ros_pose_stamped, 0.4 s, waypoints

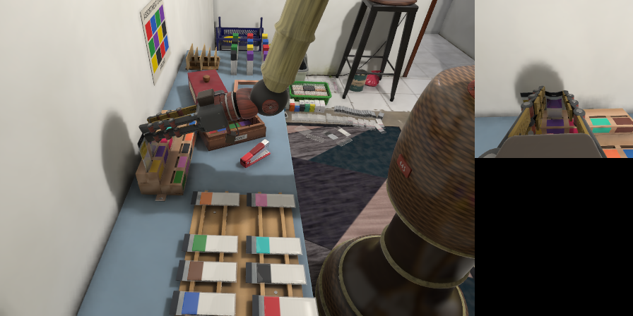R 802 -53 145, 96 -2 -29, -2 -100 0, 38. Camera 611 536 553, -1 -76 -65, -100 1 0
pose: {position: {x: 0.8023, y: -0.0529, z: 0.1448}, orientation: {x: 0.802, y: -0.011, z: 0.597, w: 0.006}}
gripper: {position: 0.0385}

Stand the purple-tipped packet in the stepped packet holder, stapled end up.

pose: {position: {x: 0.8025, y: -0.0533, z: 0.1421}, orientation: {x: 0.802, y: -0.011, z: 0.598, w: 0.006}}
gripper: {position: 0.0436}
